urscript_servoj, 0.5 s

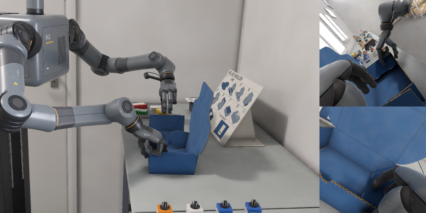R joints 23 53 -55 115 22 -50 59, 530 -103 59, 1 18 -98, 97 25 5, 25, tips 23 29 122, 28 97 124, 6 44 73, -13 40 66. L joints 14 52 -14 111 93 -64 -45, 528 183 150, 9 -28 -96, -31 91 -29, 69, tips 17 2 124, 27 -83 125, 6 -83 125, -13 -40 67. Torso joints 748. Base. Camera 763 -1369 600, -16 95 -27, 98 18 5
servoj([0.4101, 0.9244, -0.9554, 2.0121, 0.3769, -0.8706, 1.0270]) # right
rq_move(189) # right
set_thumb([0.023, 0.029, 0.122]) # right
set_index([0.028, 0.097, 0.124]) # right
set_middle([0.006, 0.044, 0.073]) # right
set_ring([-0.013, 0.040, 0.066]) # right
servoj([0.2419, 0.9045, -0.2392, 1.9361, 1.6154, -1.1170, -0.7937]) # left
rq_move(71) # left
set_thumb([0.017, 0.002, 0.124]) # left
set_index([0.027, -0.083, 0.125]) # left
set_middle([0.006, -0.083, 0.125]) # left
set_ring([-0.013, -0.040, 0.067]) # left
set_torso([0.748])
set_base([0.000, 0.000, 0.0000])

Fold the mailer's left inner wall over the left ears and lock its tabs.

servoj([0.4156, 0.9113, -0.9714, 1.9822, 0.4074, -0.8553, 1.0115]) # right
set_thumb([0.023, 0.030, 0.122]) # right
set_middle([0.006, 0.044, 0.074]) # right
servoj([0.0788, 0.6859, -0.0371, 1.5758, 1.9710, -1.2038, -1.4034]) # left
rq_move(111) # left
set_thumb([0.017, -0.011, 0.123]) # left
set_index([0.027, -0.080, 0.125]) # left
set_base([0.000, 0.000, 0.0003])
